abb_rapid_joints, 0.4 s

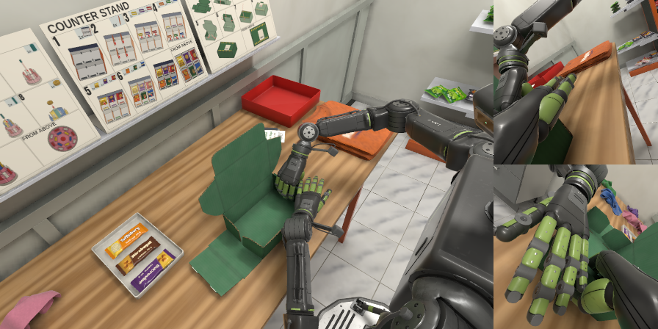R joints 74 41 -88 83 116 -59 -66, 481 -118 29, -1 6 -100, -10 99 6, 3, tips 18 46 122, 21 65 125, 4 63 124, -13 61 121, -27 63 109. L joints 25 16 -48 107 52 -50 -15, 385 -111 19, 4 -45 -89, -37 82 -43, 29, tips 55 -104 74, 26 -143 96, 4 -153 102, -18 -145 97, -40 -127 79. Torso joints 380. Base. Camera 154 459 816, 49 -53 -70, -77 -64 -6
T_ROB_R: MoveAbsJ [74.2,40.9,-87.8,82.8,116.1,-59.5,-66.2], vmax, fine, tool0;
T_ROB_R: g_MoveTo 2.8;
T_ROB_R: Set_thumb [17.7,46.1,121.8];
T_ROB_R: Set_index [21.3,65.1,125.0];
T_ROB_R: Set_middle [3.8,62.8,124.0];
T_ROB_R: Set_ring [-13.0,60.5,120.7];
T_ROB_R: Set_little [-27.2,62.9,108.6];
T_ROB_L: MoveAbsJ [24.8,15.9,-48.4,106.7,52.5,-49.8,-14.6], vmax, fine, tool0;
T_ROB_L: g_MoveTo 29.3;
T_ROB_L: Set_thumb [55.4,-104.0,74.4];
T_ROB_L: Set_index [26.4,-143.5,96.3];
T_ROB_L: Set_middle [4.3,-153.3,102.1];
T_ROB_L: Set_ring [-17.7,-144.9,97.1];
T_ROB_L: Set_little [-40.0,-127.4,79.2];
Set_torso [379.7];
Set_base [0.0,0.0,0.0];

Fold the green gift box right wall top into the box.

T_ROB_R: MoveAbsJ [73.8,40.8,-88.3,83.2,115.3,-58.7,-65.9], vmax, fine, tool0;
T_ROB_R: g_MoveTo 0.0;
T_ROB_R: Set_thumb [18.3,69.3,109.2];
T_ROB_R: Set_index [20.6,47.5,118.9];
T_ROB_R: Set_middle [4.7,55.6,121.4];
T_ROB_R: Set_ring [-12.7,58.1,120.0];
T_ROB_R: Set_little [-27.0,63.2,108.4];
T_ROB_L: MoveAbsJ [24.3,15.8,-49.2,103.3,54.6,-49.7,-15.6], vmax, fine, tool0;
T_ROB_L: g_MoveTo 29.8;
T_ROB_L: Set_thumb [55.5,-104.3,74.6];
T_ROB_L: Set_index [26.4,-144.2,95.6];
T_ROB_L: Set_middle [4.6,-153.7,102.0];
T_ROB_L: Set_ring [-17.8,-144.9,97.1];
T_ROB_L: Set_little [-44.0,-120.4,85.2];
Set_base [-0.1,-0.1,0.0];
